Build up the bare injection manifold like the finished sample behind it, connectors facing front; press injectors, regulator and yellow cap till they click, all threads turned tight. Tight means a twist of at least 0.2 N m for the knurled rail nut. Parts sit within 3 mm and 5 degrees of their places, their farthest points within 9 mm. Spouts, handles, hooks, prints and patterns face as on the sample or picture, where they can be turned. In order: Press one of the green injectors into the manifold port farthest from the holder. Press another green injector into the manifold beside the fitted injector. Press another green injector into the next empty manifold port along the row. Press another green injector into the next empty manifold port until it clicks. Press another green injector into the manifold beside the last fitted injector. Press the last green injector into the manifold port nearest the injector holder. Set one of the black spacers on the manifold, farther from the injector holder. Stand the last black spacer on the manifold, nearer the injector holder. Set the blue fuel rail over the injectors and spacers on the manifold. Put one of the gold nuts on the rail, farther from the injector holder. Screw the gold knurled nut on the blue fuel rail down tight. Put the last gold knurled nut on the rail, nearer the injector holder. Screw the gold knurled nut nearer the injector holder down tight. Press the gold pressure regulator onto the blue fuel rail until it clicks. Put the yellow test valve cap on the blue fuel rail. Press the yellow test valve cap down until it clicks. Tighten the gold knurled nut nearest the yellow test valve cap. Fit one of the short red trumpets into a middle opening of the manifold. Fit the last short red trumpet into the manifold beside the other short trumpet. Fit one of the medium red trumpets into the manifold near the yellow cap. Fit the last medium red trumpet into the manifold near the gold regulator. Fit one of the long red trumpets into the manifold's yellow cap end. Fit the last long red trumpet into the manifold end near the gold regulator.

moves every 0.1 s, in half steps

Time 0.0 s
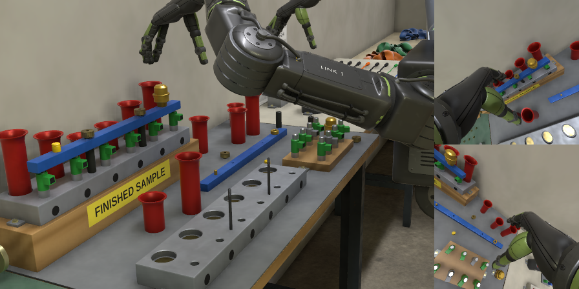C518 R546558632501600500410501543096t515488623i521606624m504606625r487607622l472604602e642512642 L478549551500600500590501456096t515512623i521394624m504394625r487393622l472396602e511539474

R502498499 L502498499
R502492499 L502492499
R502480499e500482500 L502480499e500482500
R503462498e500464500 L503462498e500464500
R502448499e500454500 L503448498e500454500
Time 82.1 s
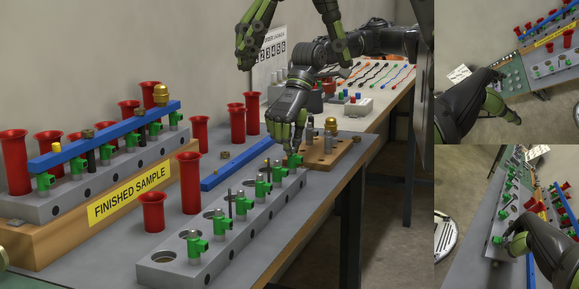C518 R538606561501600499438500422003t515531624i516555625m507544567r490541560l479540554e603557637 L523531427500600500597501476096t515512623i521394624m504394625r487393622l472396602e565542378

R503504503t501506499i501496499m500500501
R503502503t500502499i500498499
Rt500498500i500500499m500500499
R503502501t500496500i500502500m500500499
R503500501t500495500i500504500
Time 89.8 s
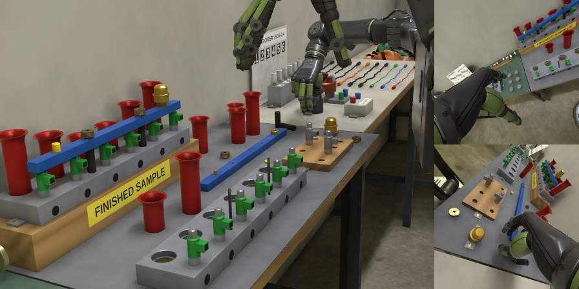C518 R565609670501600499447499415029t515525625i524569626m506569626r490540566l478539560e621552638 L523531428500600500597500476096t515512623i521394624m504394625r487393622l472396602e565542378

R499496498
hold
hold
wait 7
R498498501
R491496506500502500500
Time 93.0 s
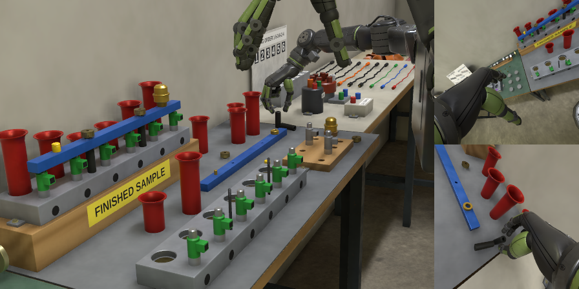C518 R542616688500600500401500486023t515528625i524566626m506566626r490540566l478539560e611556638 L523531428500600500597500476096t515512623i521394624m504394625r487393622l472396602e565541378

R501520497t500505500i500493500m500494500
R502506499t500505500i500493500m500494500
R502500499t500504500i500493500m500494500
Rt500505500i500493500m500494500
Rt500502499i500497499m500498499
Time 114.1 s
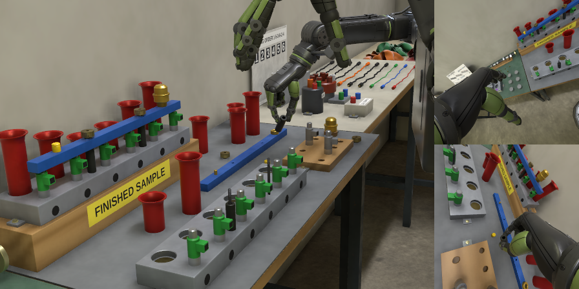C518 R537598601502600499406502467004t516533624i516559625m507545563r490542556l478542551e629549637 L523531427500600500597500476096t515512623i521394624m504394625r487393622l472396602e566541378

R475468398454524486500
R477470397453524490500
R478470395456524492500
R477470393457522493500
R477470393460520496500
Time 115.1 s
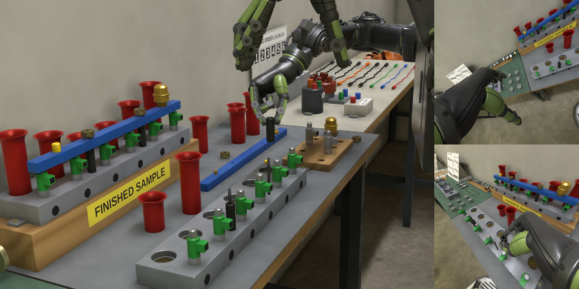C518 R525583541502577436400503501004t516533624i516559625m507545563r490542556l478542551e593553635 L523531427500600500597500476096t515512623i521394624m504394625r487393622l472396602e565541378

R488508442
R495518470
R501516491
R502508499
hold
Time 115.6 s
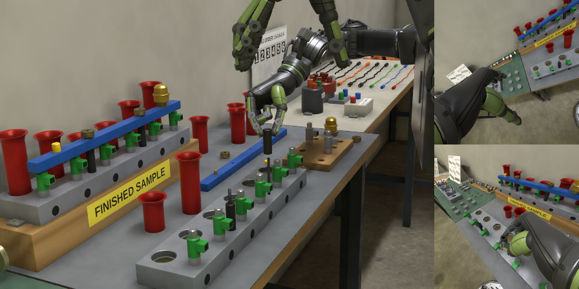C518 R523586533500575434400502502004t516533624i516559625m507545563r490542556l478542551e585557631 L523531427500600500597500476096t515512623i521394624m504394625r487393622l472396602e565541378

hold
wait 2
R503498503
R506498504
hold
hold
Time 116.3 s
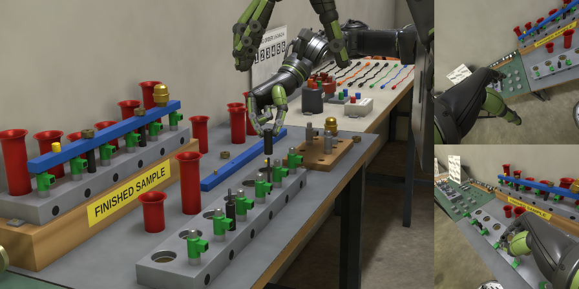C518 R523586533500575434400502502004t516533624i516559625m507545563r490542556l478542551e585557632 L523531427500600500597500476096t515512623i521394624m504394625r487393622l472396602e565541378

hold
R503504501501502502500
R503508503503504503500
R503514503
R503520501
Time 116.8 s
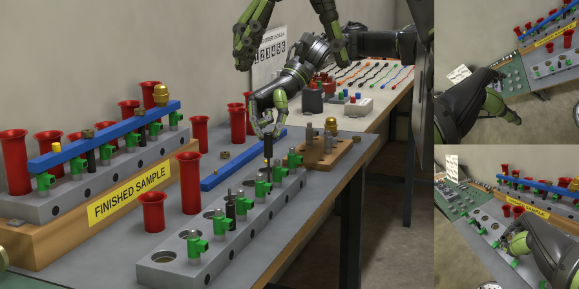C518 R523588533498576436400501504004t516533624i516559625m507545563r490542556l478542551e585558632 L523531427500600500597500476096t515512623i521394624m504394625r487393622l472396602e565541378

R503516501
R503506501
hold
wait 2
R501504502
R501510502
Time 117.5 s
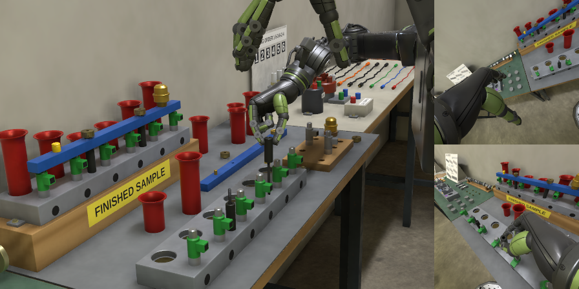C518 R523591533498576435400501504004t516533624i516559625m507545563r490542556l478542551e586559631 L523531427500600500597500476096t515512623i521394624m504394625r487393622l472396602e565541378

R503528501
R503544501e504518499
R503556501
R501560502
R503552501
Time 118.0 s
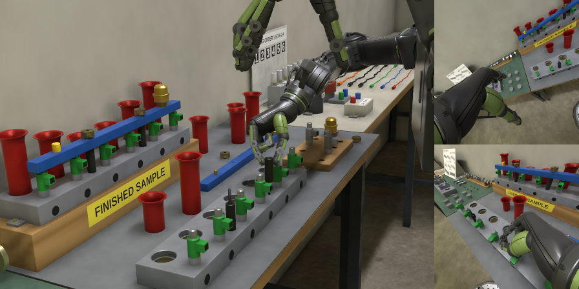C518 R523603533498576435400501504004t516533624i516559625m507545563r490542556l478542551e587565631 L523531427500600500597500476096t515512623i521394624m504394625r487393622l472396602e565541378

R503536501
R501520502
R501510502
hold
hold
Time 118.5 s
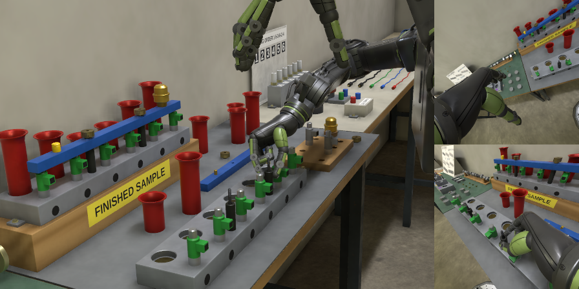C518 R523609533498576435400500504004t516533624i516559625m507545563r490542556l478542551e587569630 L523531427500600500597500476096t515512623i521394624m504394625r487393622l472396602e565541378

Rt501509498i500492498r500501500
R503498501t500503499i500497499r500501500
Rt500499500i500501500r500499500
Rt500497500i500503500r500499500
Rt500495500i500505500
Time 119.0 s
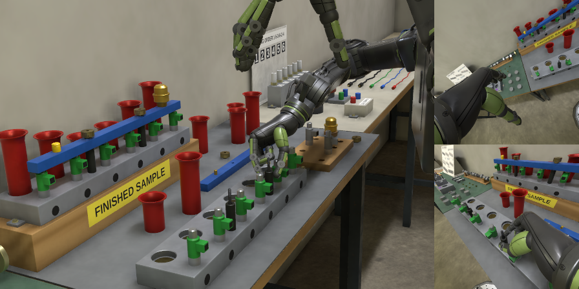C518 R523609533498576435400501504008t516530624i516562626m507545563r490542556l478542551e587569630 L523531427500600500597500476096t515512623i521394624m504394625r487393622l472396602e565541378

Rt500492500i500508500m500498503r500499504l500498503
Rt499495500m500499503l500499503
Ri499503500m500498508r500499507l501498505
Rm500499507l501499503
R503494501m500500506r500500504
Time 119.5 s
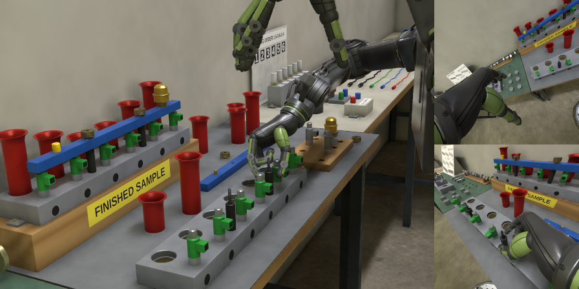C518 R523608533498576435400501504016t515524624i515569626m507543571r490540563l478540556e587569630 L523531427500600500597500476096t515512623i521394624m504394625r487393622l472396602e565541378

R503490501r500500502l500500502
R502476506r500500502
R504464509m499501501l500500502
R506462509r500500501
R507470506m500500501l501500501
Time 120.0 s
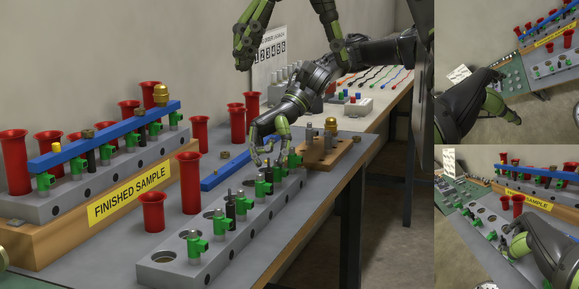C518 R524602534498576435400501504017t515524624i515569626m506544574r490540566l478540558e588565631 L523531427500600500597500476096t515512623i521394624m504394625r487393622l472396602e565541378

R504480505l501500501
R501490504
hold
hold
R501494502
R503490501
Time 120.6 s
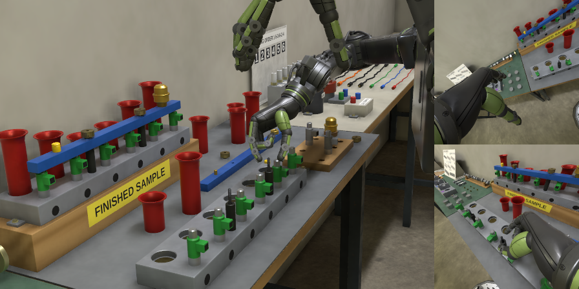C518 R524600535498576435400501504017t515524624i515569626m506543574r490540566l479540559e588564632 L523531427500600500597500476096t515512623i521394624m504394625r487393622l472396602e565541378

R503486501
R503486501e499486503
hold
hold
hold
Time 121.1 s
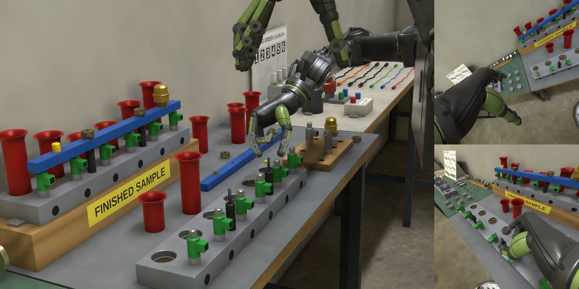C518 R524597535498576435400501504017t515524624i515569626m506543574r490540566l479540559e588561632 L523531427500600500597500476096t515512623i521394624m504394625r487393622l472396602e565541378

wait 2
Rt500496501i500505501m499500504
Rt499485502i500517502m499502521
Rt500473501i503527501m498523542
Rt500470498i507527498m498555544
Rt501479496i507518496m500553525
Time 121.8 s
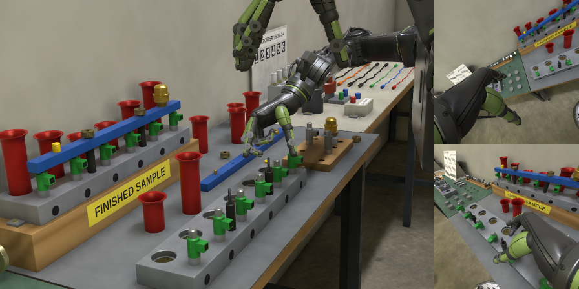C518 R524598535498576435400501504081t515495625i520600626m504581624r490540566l479540559e588561632 L523531427500600500597500476096t515512623i521394624m504394625r487393622l472396602e565541378

Ri506509497m502538506
Rt500496499m502516500
Ri501504499
hold
hold
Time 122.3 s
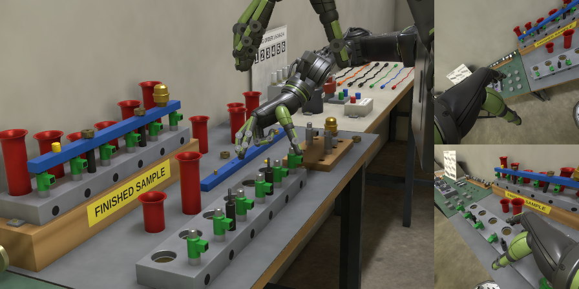C518 R524598535498576435400501504096t515488623i523604625m506606626r490540566l479540559e588561632 L523531427500600500597500476096t515512623i521394624m504394625r487393622l472396602e565541378

R501494502t500505502i500495501m500495500
R500488506t500511502i500488501m500488500
R499480526503500501500t500512501
R498478550504502500500t500511500i500494499m500489500
R494488584511508500500i500493499m500489500
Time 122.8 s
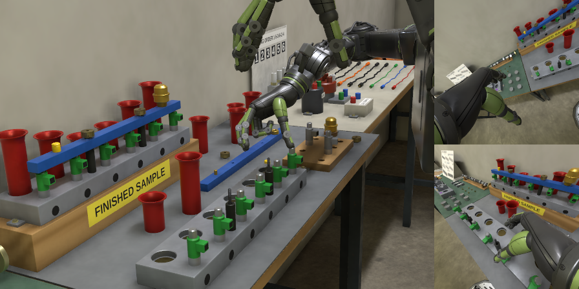C518 R523594542497578437400501505073t515503627i523591626m506591626r490540566l479540559e592558634 L522531427500600500597500476096t515512623i521394624m504394625r487393622l472396602e565541378

R491498609519512499500i500491499m500488499
R491508620526518496500t500503499i500490500m500488500
R491514620533522496500t500509500i500488500m500489500
R491518620538524494500t500511500i500495500m500495500
R490518618539524491500t500509500i500495500m500496500
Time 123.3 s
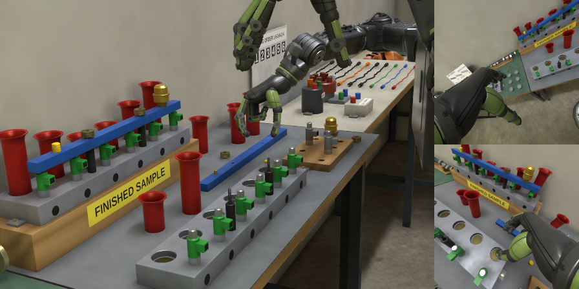C518 R521598571492591460402500521049t515512625i523577625m506576625r490540566l479540559e606554638 L523531427500600500597500476096t515512623i521394624m504394625r487393622l472396602e565541378

R490518616539526489500t500499500i500499500m500499500e507486502
R488520617538526487500t500502499i500495499m500496499r500500499
R488526617535522486500t500504500i500498500m501500500r500500501
R489534614530520488500t500505500r500500501
R490542601522514491500t500502500m500500501r500500501
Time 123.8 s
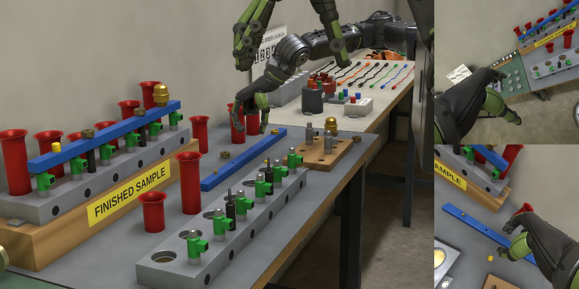C518 R517606607497600494410500543041t515518625i523573625m507574625r490540567l479540559e607552638 L523531427500600500597500476096t515512623i521394624m504394625r487393622l472396602e566541378

R492548583515510494500t500506499i500497499m500497499r500500498l500500499
R497548553509506496500t500502500i501500500m499500500r500500499l500499500
R499538524m500501500
R500522506r500500501l500500501
R502510499i500501500
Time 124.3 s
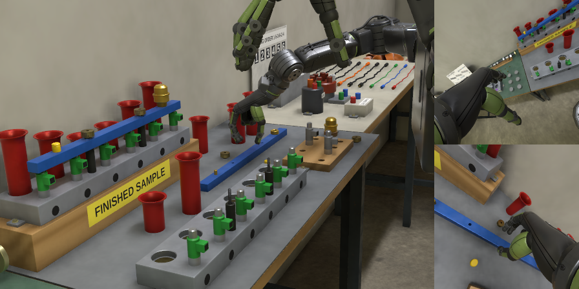C518 R516616617500600499411500546038t515520625i524573625m506573625r490540566l479539559e607555638 L523531427500600500597500476096t515512623i521394624m504394625r487393622l472396602e566541378

R502502499
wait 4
R501498497
hold
hold
hold
R500502500
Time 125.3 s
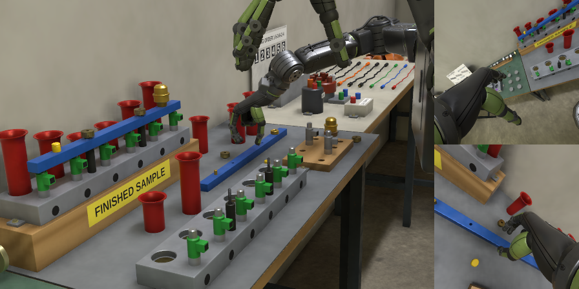C518 R516616616500600500411500546039t515520625i524574625m506573625r490540566l479539560e607555638 L523531427500600500597500476096t515512623i521394624m504394625r487393622l472396602e566541378

R500506500
R500520500
R500534500
R502538499
R502534499t500506500i500495500m500495500e493506498
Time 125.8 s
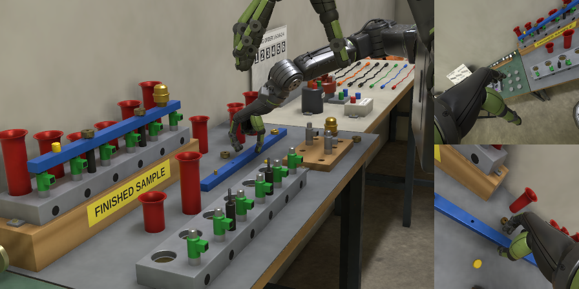C518 R516623616500600500411500546039t515520625i524574625m506573625r490540566l479539560e606557637 L523531427500600500597500476096t515512623i521394624m504394625r487393622l472396602e566541378

R502522499e493502498
R501508502t500505500i500495500m500495500e493498498
Rt500505500i500495500m500495500e497502499
Rt500505500i500495500m500495500
Rt500505500i500495500m500495500
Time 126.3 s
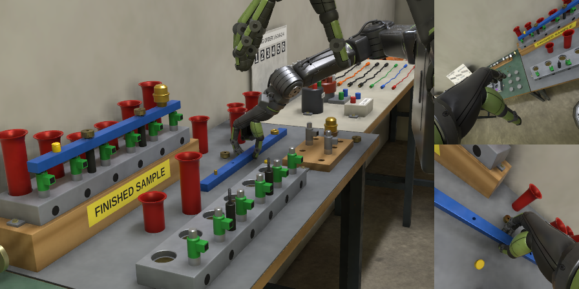C518 R515626616500600500411500546024t515527625i524566626m506566626r490540566l479539560e605557637 L523531427500600500597500476096t515512623i521394624m504394625r487393622l472396602e565541378

Rt500504499i499498499m500498499
R502500499t501513496i499494498m500494497r500500498l500500498
Rt502521493i498491497m499491496r500500497l501500497
Rt502523492i498489497m499489496r500500497
Rr500500497l501501497
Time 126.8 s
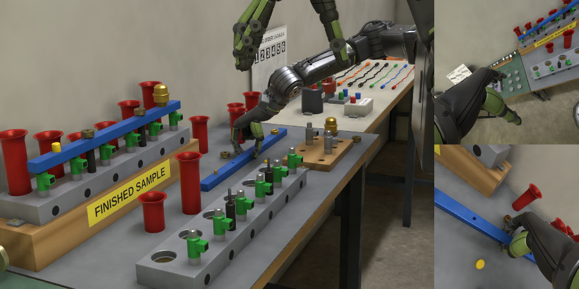C518 R515626616500600499411500546021t515529624i523565625m506565625r490540563l479539557e605557637 L523531427500600500597500476096t515512623i521394624m504394625r487393622l472396602e565541378

R503496501i499488497r500500497
R503492501m500489496r500500497l500500498
R500480500r500500497l500500498
R500460500
R500436500r500501497l500501498
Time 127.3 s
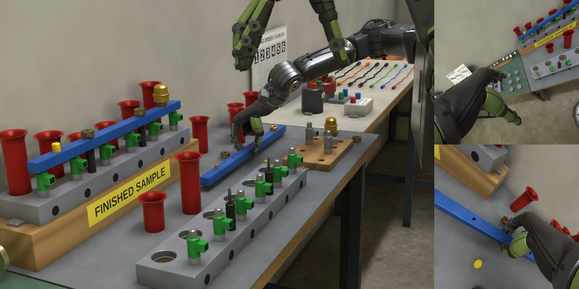C518 R515623616500600499411500546021t515529624i524565626m507565626r490540559l479540554e606557637 L522531428500600500597500476096t515512623i521394624m504394625r487393622l472396602e565541378

R502416499
R501420497500500500500
R502438499m499488495r500501499l500501499
R502462499
R500478500
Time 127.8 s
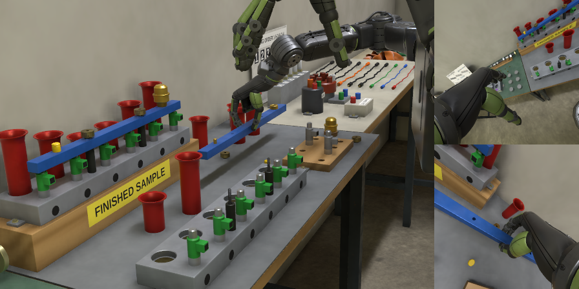C518 R516607617500600500411500546021t515529624i524565626m506565626r490542557l478542551e608553638 L523531427500600500597500476096t515512623i521394624m504394625r487393622l472396602e565541378

R502490499r499501499l500500499
hold
hold
hold
R502490499
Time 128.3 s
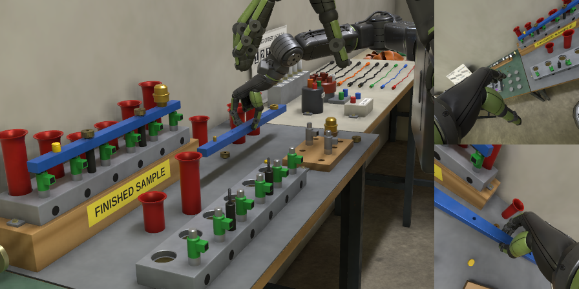C518 R516606617500600499411500546021t515529624i524565626m506565626r490542556l478542551e608553638 L523531428500600500597500476096t515512623i521394624m504394625r487393622l472396602e565541378

R501482497
R501462491
R501444480e489482500
R500434457e476480499
R500434434e465480494
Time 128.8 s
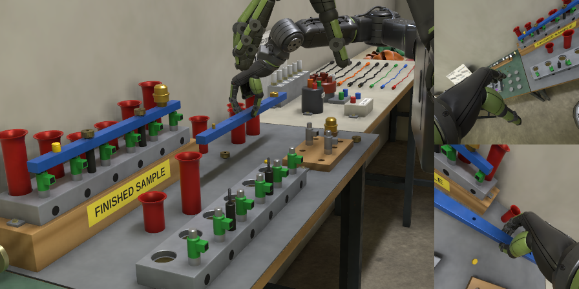C518 R515595610500600500411500546021t515529624i524565626m506565626r490542556l478542551e606550638 L523531428500600500597500476096t515512623i521394624m504394625r487393622l472396602e565541378

R499444416e449484490
R498456408e438482486
R500468401
R499474399
R499482399
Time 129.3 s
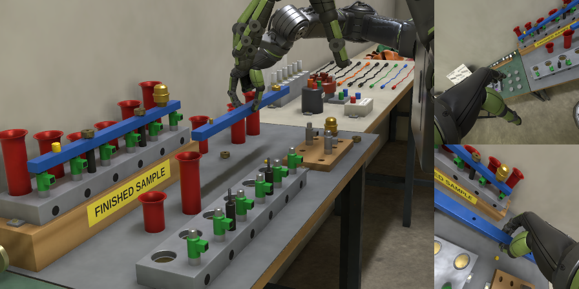C518 R515587588500600500411500546021t515529624i524565626m506565626r490542556l478542551e589546633 L522531427500600500597500476096t515512623i521394624m504394625r487393622l472396602e565541378

R498488402
R499490399e415486454
R499492399501500502500e414484446
R500494401e419486442
R500498401500498500500e422488434
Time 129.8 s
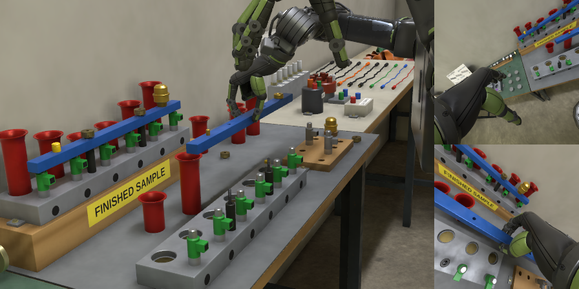C518 R514586559499600501411499546021t515529624i524565626m506565626r490542556l478542551e567543621 L522531427500600500597500476096t515512623i521394624m504394625r487393622l472396602e566541378

R500498401e426478426
R500494401e432464421
R499494399e441450416
R501498403e449456408
R501498403e456458405
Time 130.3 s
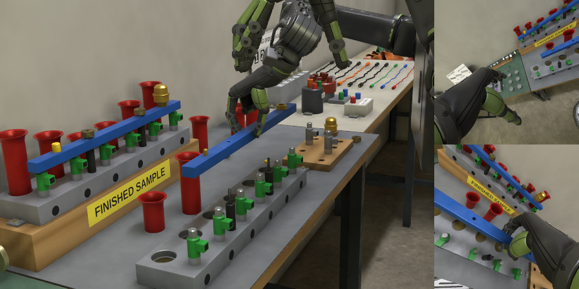C518 R513586532499600501411499546021t515529624i524565626m506565626r490542556l478542551e549534599 L522531427500600500597500476096t515512623i521394624m504394625r487393622l472396602e565541378

R499502406e463468405
R500506418499500503500e469488416
R502510433e475506430
R501516454e483512451
R501518474e489512468
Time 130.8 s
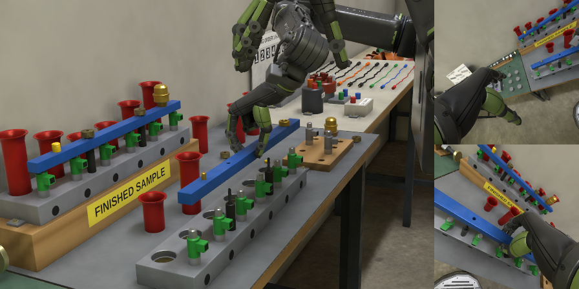C518 R513590513499600501411498546021t515529624i524565626m506565626r490542556l478542551e542531578 L522531427500600500597500476096t515512623i521394624m504394625r487393622l472396602e565541378

R502514488
R503510497
hold
R503500501
R503496501
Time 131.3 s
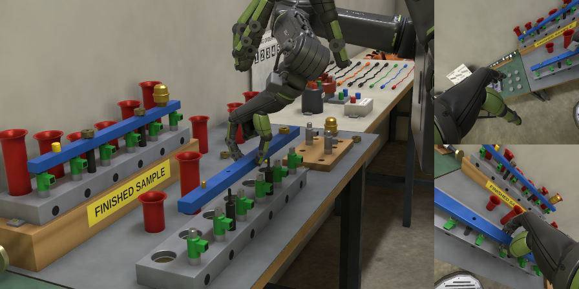C518 R513593512498600500411498546021t515529624i524565626m506565626r490542556l478542551e541533576 L522531427500600500597500476096t515512623i521394624m504394625r487393622l472396602e565541378

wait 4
R503494503
hold
R505494502
hold
hold
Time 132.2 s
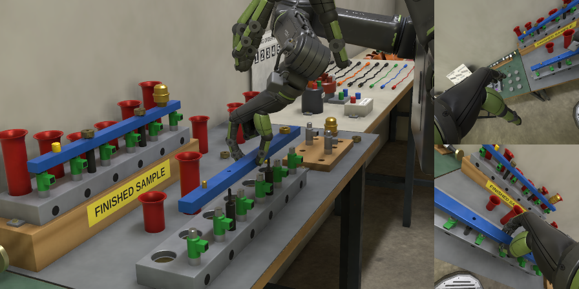C518 R513593512498600500411498546021t515529624i524565626m506565626r490542556l478542551e541533577 L522531427500600500597500476096t515512623i521394624m504394625r487393622l472396602e565541378

hold
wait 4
R501500504
R501506504
R503514503
R503518501
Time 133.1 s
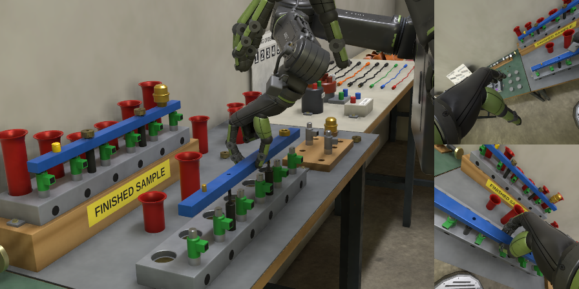C518 R513595512499600500411499546021t515529624i524565626m506565626r490542556l478542551e541535577 L522531427500600500597500476096t515512623i521394624m504394625r487393622l472396602e565541378

R503514501
R503504501502500499500
hold
hold
R503498501
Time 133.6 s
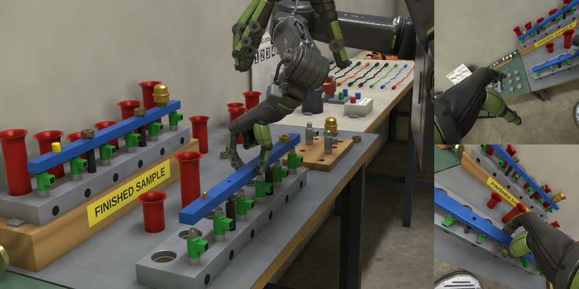C518 R513598512499600501411499546021t515529624i524565626m506565626r490542556l478542551e540536576 L522531427500600500597500476096t515512623i521394624m504394625r487393622l472396602e565541378

R503502501
R503510501
R503516501t503522493i498488496r500501500
R503518503
R503518503
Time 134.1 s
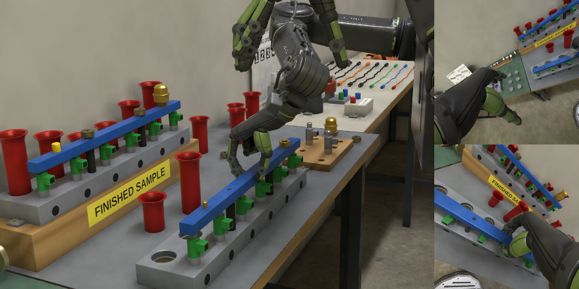C518 R513602512499600501411499546021t515529624i524565625m506565625r490543556l478542551e540538576 L522531427500600500597500476096t515512623i521394624m504394625r487393622l472396602e565541378

R503512503
R503504501
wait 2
R503504501t502517495i499491497m499491496
R503502501t501506499i500497499m500497499
Rt500499500i500501500m500501500
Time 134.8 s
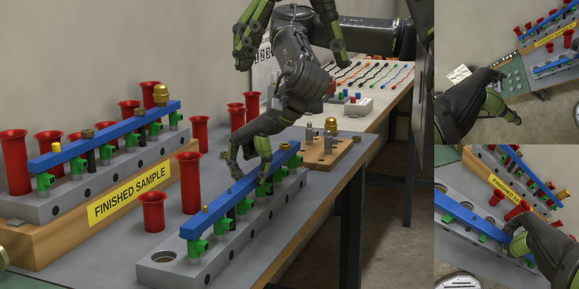C518 R513603512499600501411498546022t515528625i524565625m506565625r490543556l478542551e540540576 L523531427500600500597500476096t515512623i521394624m504394625r487393622l472396602e565541378

Rt500497500i500503500m500503500
Rt500495500i500505500m500505500
Rt500491500i500509500m500509500r500498503l501499504
Rt500494500i500506500m500506500r500499503l500499503
Rr500498506l501498505
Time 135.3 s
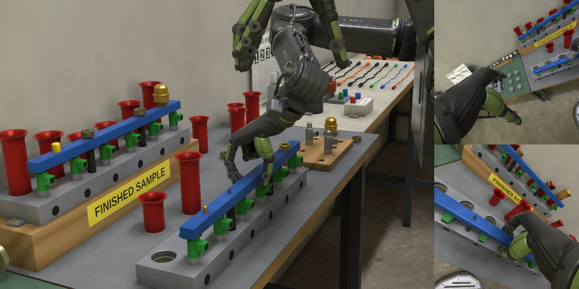C518 R513604512499600501411499546039t515520625i524574625m506574625r490542559l478541554e539540576 L522531427500600500597500476096t515512623i521394624m504394625r487393622l472396602e565541378

R503496503r500500504l500499503
R501492504r500500504l500500503
R501486502t500501500i500499500m500499500r500500502l500500503
R501470502r500500502l501500502e503478501
R501452508r500500502e507466506
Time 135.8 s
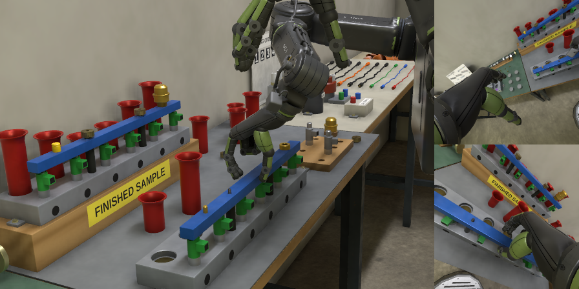C518 R513599512499600501411499546038t515520625i524573625m506573625r490541564l478540558e540538576 L522531427500600500597500476096t515512623i521394624m504394625r487393622l472396602e565541378

R500450532l501500501
R498460561500498500500r500499501
R493478591498496501500
R489496614498494501500
R489510625500492500500e558506610
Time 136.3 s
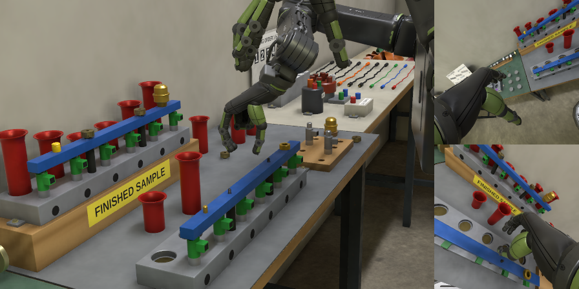C518 R510594534499600500410499543038t515520625i524573625m506573625r490540566l479539559e548534595 L522531427500600500597500476096t515512623i521394624m504394625r487393622l472396602e565541378

R491518624500492500500e567510605
R490520622500490500500e576516599
R490522622500488500500e584522594
R488522623500488500500e589522583
R489522625500488500500e590520570
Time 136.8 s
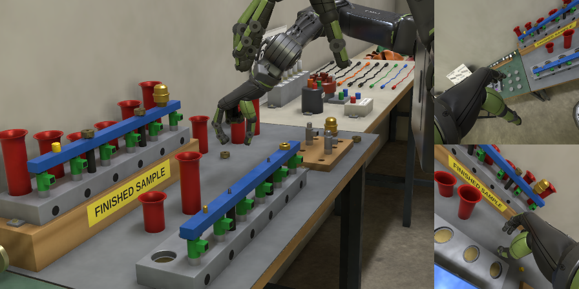C518 R507600566499600500406499533038t515520625i524573625m506573625r490540566l479539559e569538621 L523531427500600500597500476096t515512623i521394624m504394625r487393622l472396602e566541378

R489522625500488500500
R491522624500488500500
R491522624500490500500
R490524622500492500500
R488526623500492500500e553514520
